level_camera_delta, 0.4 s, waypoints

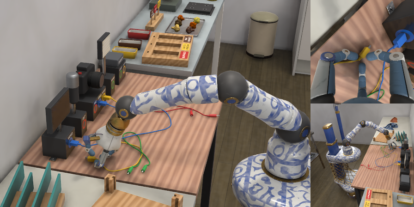R -164 981 1441, -41 89 18, -6 -23 97, 23, tips 0 -20 133, 17 10 132, -17 10 133. Base. Camera 989, 2 47 88, 100 -3 0

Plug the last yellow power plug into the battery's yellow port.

R498504496500473502499t500501500i500500500m499500500 B500500500
